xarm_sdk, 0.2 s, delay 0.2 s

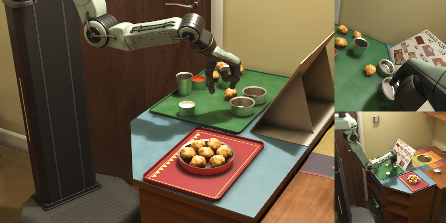R 527 320 103, 0 -1 -100, 22 97 -1, 36, tips 19 18 149, 19 94 150, 8 52 90, -13 48 79. Camera 1797 -844 861, -72 53 -44, 60 80 -3
arm.set_servo_cartesian([527.3, 319.5, 103.0, -179.5, 0.1, 167.0])
arm.set_gripper_position(268)
arm.move_thumb(19.1, 17.7, 148.9)
arm.move_index(19.3, 94.1, 149.9)
arm.move_middle(8.2, 52.0, 89.5)
arm.move_ring(-13.1, 48.2, 79.2)

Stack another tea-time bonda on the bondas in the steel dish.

arm.set_servo_cartesian([477.9, 397.6, 101.1, -179.6, -0.3, 166.3])
arm.set_gripper_position(271)
arm.move_thumb(19.0, 17.8, 148.9)
arm.move_index(19.8, 93.8, 149.8)
arm.move_middle(8.2, 52.0, 89.6)
arm.move_ring(-13.1, 48.2, 79.1)
